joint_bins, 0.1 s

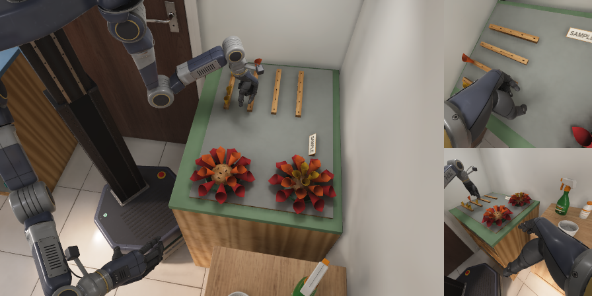R joints 17 44 -11 45 65 -104 -47, 501 -123 174, -55 42 -72, 52 85 10, 96, tips 15 -12 123, 21 106 124, 4 106 125, -13 107 122, -28 104 102. L joints 59 10 1 102 -1 -99 38, 280 491 120, 18 -42 -89, 6 -90 43, 22, tips 15 -21 125, 15 -73 125, 6 -43 74, -10 -41 66, -21 -39 60. Torso joints 698. Base. Camera 899 -103 1066, -45 34 -83, 65 76 -5

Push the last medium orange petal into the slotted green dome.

128 128 128 128 128 128 128 255 128 128 128 128 128 128 128 128 128 128 128 128 128 128 128 135 133 131 122 127 135 104 59 128 128 128 128 128 128 128 128 128 128 128 128 128 128 128 128 128 128 128
